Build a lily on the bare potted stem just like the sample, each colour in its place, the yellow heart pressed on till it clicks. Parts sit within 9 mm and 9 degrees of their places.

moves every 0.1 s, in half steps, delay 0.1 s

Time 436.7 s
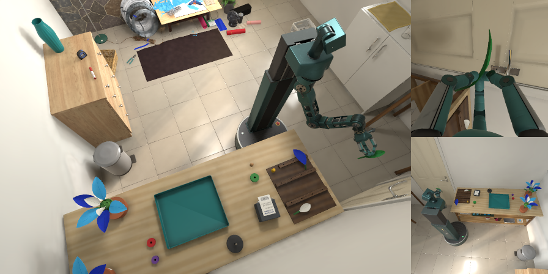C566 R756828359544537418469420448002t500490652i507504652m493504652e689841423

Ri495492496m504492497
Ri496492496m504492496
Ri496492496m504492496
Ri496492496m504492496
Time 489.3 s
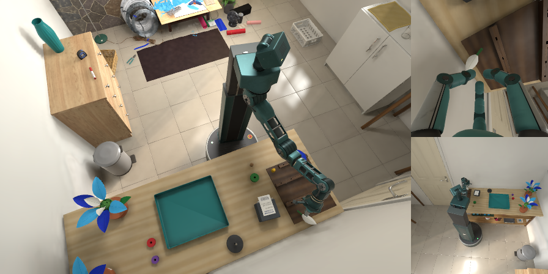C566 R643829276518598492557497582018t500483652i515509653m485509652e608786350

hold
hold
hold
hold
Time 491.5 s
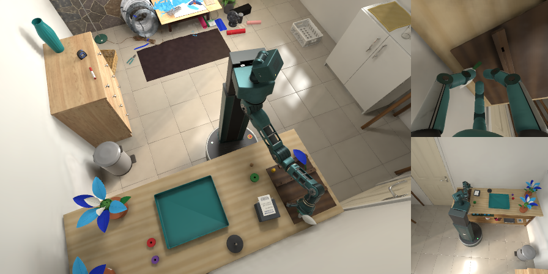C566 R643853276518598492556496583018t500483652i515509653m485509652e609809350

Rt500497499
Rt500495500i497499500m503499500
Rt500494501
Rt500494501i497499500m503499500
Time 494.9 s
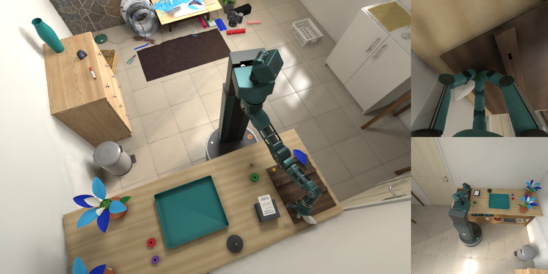C566 R645864276518598492556496583007t500483654i508505653m492505653e609810351

Rt500510495m504498498
R500492500
R500484500
R500474500
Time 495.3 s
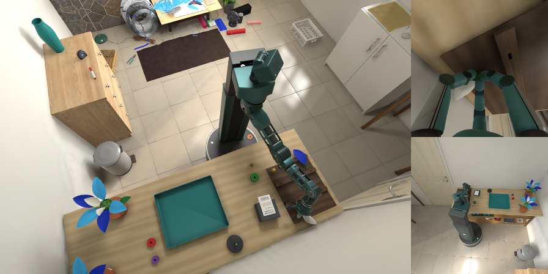C566 R645863276518598492556496583006t500485653i508505652m492505653e609810351

R500468500
R500466500t500501500i499500500
R500468500t500499501
R500478500t500499501i499499500
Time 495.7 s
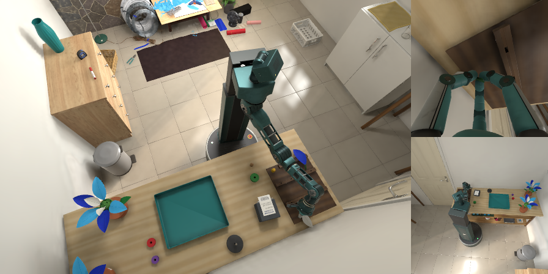C566 R645856276518598492556496583006t500486653i507504652m491505653e610808350

Ri498499500
Rt500502499m504498498
Rt500504498
R498498501
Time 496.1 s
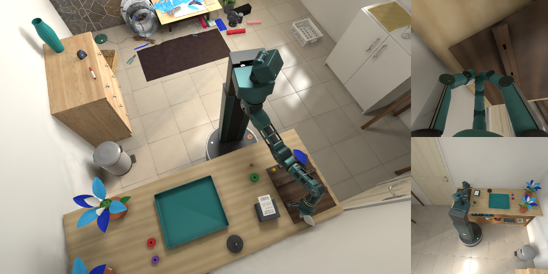C566 R645854276518598492556496583006t500484654i507504653m491505653e610807350

R495478503
R489458504
R487442505499502498500
R486436508
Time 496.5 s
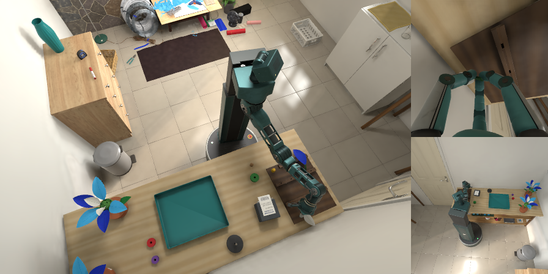C566 R644848276518598492556496583006t500485653i507504653m491505653e609808350

R486432508
R489434504
R490444503
R492456502501498502500
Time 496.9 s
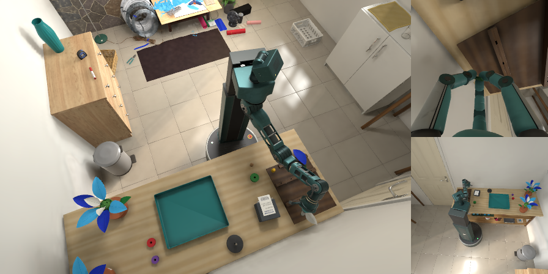C566 R641834278519598491557496582006t500485653i507504653m491505653e609804348

R497476502
R500492500
hold
hold
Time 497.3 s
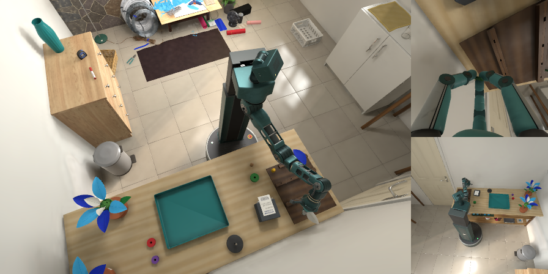C566 R640830278518598492556497583006t500485653i507504653m491505653e609802348

hold
R500490500e499490498
R500476500e499474498
R500460500e500460500
R498450501e499452498
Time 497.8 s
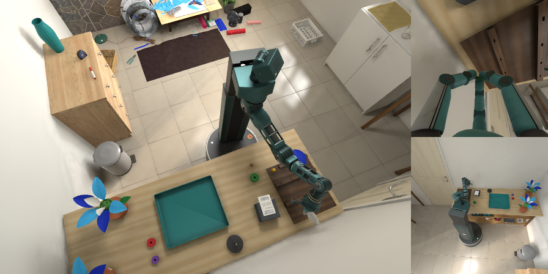C566 R640826278518598492556496583006t500485653i507504653m491505653e609797348

R498446501e499450498
R500448500e499450498
R500452500e500452500
R500456500e500454500
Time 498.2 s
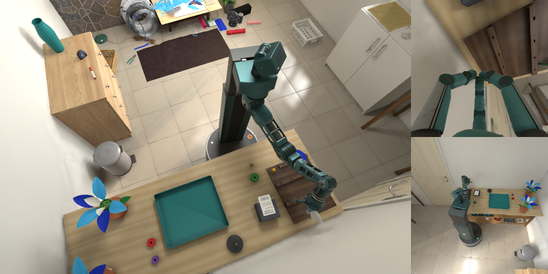C566 R640815278518598492556496583006t500485653i507504653m491505653e609786348

R500464500e498460501
R500480500e498474501
hold
hold
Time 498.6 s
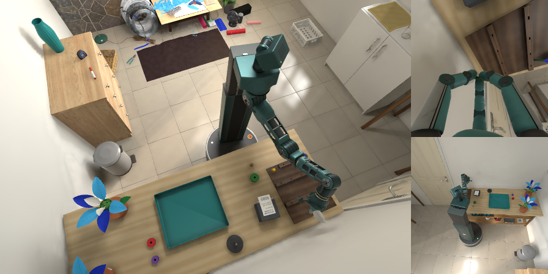C566 R640808278518598492556496583006t500485653i507504653m491505653e609780348

hold
hold
hold
R512514509500512488500
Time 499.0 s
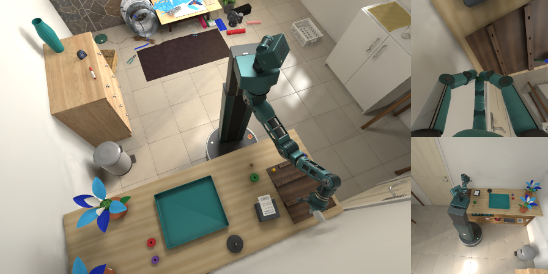C566 R640809278518598492556496583006t500485653i507504653m491505653e609781348

R527534519501524477500
R534546529503532469500
R537548534505538463500
R536548537506544458500
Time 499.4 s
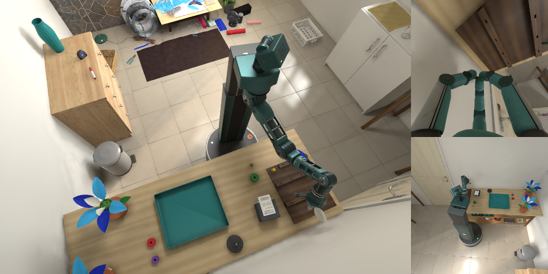C566 R647817283537592487571481568006t500485653i507504653m491505653e608792352

R535544538510548456500
R534532532511550455500
R533518523511550457500
R532508512513550458500
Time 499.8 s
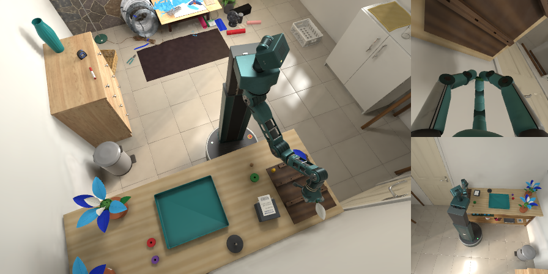C566 R655824290558578475580452537006t500485653i507504653m491505653e606805358

R531500503516548459500
R528494496517548461500
R523492492520548462500
R519490489523550462500
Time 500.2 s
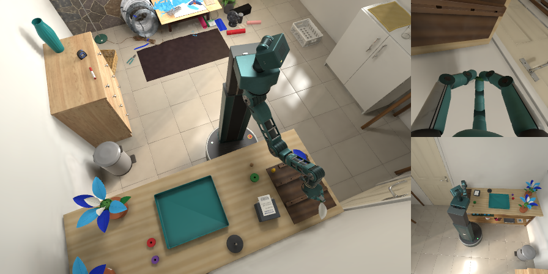C566 R662823289567563461569428502006t500485653i507504653m491505653e605808360

R517488489525550466500
R515490490525548468500
R512492489528548468500
R508494489532550471500
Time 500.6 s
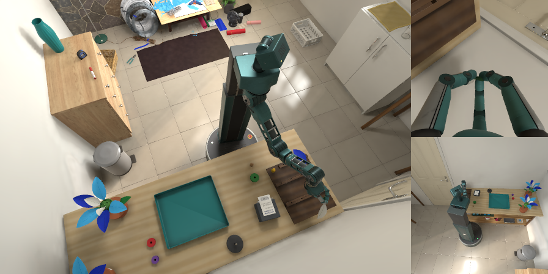C566 R665821287565555448543417466006t500485653i507504653m491505653e605807359

R505496493534550474500
R503498496535548476500
R499502498537546480500
R497506502539548480500
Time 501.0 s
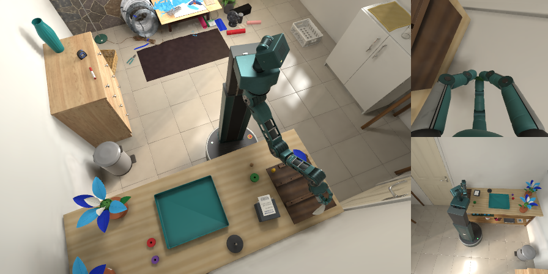C566 R666820285554559441511425435006t500485653i507504653m491505653e605804357

R495508507541548484500
R492512514545548486500
R487516518546548488500
R486520524548548492500
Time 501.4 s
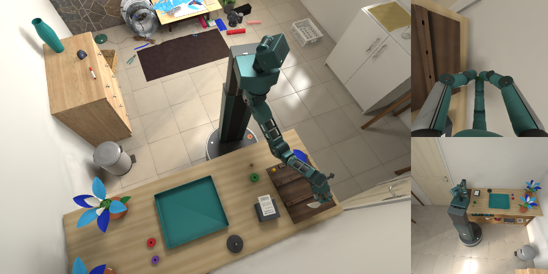C566 R664824288540573445477450416006t500485653i507504653m491505653e605801356

R483520528550546495500
R481522531552546499500
R476526536551546501500
R472530541551546506500
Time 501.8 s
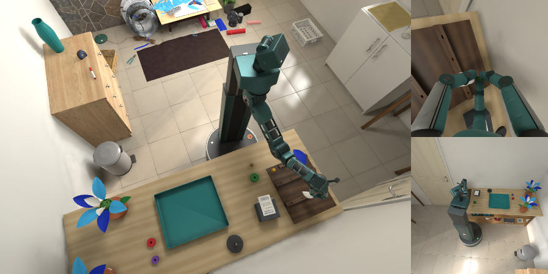C566 R659829295526590465447483417006t500485653i507504653m491505653e604799354

R468534541551544509500
R461538537547542511500
R458544535544542512500
R460542531539538513500
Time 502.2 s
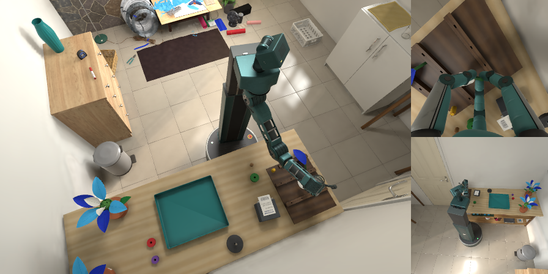C566 R651837304511599492423504436006t500485653i507504653m491505653e601801353

R463536528535532513500
R470530524529526511500
R476528523522522511500
R485528515513514507500
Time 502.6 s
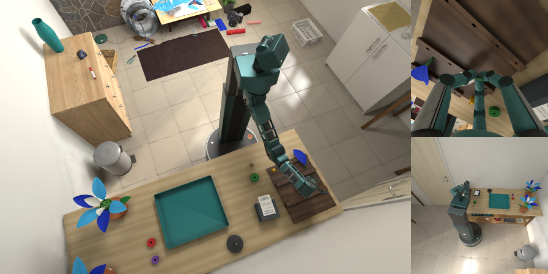C566 R644844311503599513411509455006t500485653i507504653m491505653e598803353

R492528507506506503500
R497518502503502501500
hold
R500500500500500500500
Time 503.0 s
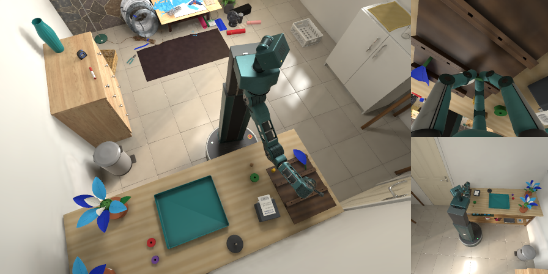C566 R643848312502599516409509458006t500485653i507504653m491505653e598805354

R500500500
hold
R500502500
R500510500
R498522501
R498526501
